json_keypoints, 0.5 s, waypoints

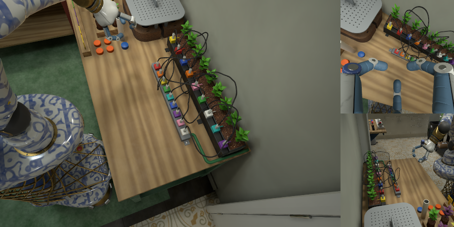R 503 235 299, 59 0 -81, -4 -100 -2, 45, tips 0 -31 132, 26 15 133, -27 15 133. Base. Camera 379 -404 929, 23 36 -90, 93 -35 9
{"arm": {"points": [433.2, 236.0, 396.0, 504.7, 268.0, 299.5, 502.1, 203.0, 297.9], "thumb": [0.0, -30.7, 132.5], "index": [26.4, 15.0, 132.9], "middle": [-26.5, 15.2, 132.9]}, "base": [0.0, 0.0, 0.000]}

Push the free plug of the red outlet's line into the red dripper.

{"done": true}
